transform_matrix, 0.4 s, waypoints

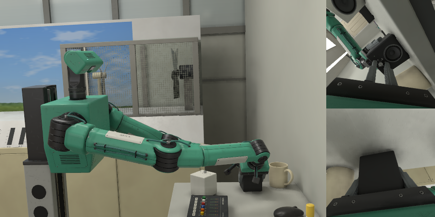R 793 -15 44, -6 64 -76, -100 -10 0, 80. L 788 48 72, 9 -100 0, 76 7 -64, 19. Camera 598 -1602 586, -10 98 -14, 99 10 -5
right matrix: 0.074 -0.995 -0.065 0.793 -0.760 -0.098 0.643 -0.015 -0.646 0.002 -0.764 0.044; gripper: 0.080
left matrix: -0.637 0.765 0.095 0.788 -0.062 0.071 -0.995 0.048 -0.768 -0.640 0.002 0.072; gripper: 0.019

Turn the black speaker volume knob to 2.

right matrix: 0.081 -0.995 -0.056 0.793 -0.763 -0.098 0.639 -0.019 -0.641 -0.010 -0.767 0.052; gripper: 0.098
left matrix: -0.635 0.767 0.092 0.781 -0.057 0.072 -0.996 0.118 -0.770 -0.638 -0.002 0.072; gripper: 0.064
